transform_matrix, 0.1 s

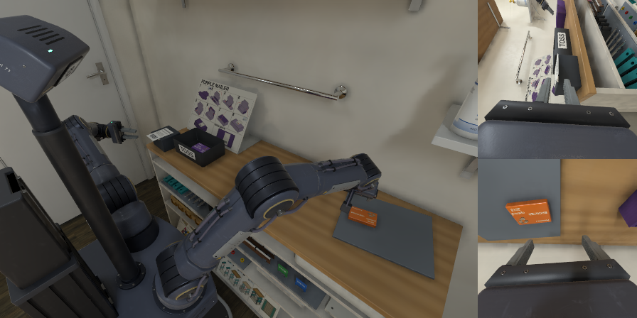R 608 -398 874, 56 14 -82, -24 97 1, 98. L 315 587 862, 59 -80 -7, -4 6 -100, 25. Base. Camera -60 -539 1433, 58 58 -58, 69 -72 -3
right matrix: -0.795 -0.243 0.556 0.608 -0.196 0.970 0.144 -0.398 -0.574 0.005 -0.819 0.874; gripper: 0.098
left matrix: -0.806 -0.038 0.591 0.315 -0.592 0.060 -0.804 0.587 -0.005 -0.997 -0.071 0.862; gripper: 0.025
base: 0.000 0.000 0.000

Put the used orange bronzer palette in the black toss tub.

right matrix: -0.793 -0.255 0.553 0.614 -0.206 0.967 0.150 -0.441 -0.573 0.004 -0.819 0.844
left matrix: -0.806 -0.038 0.591 0.315 -0.592 0.060 -0.804 0.587 -0.004 -0.997 -0.071 0.862
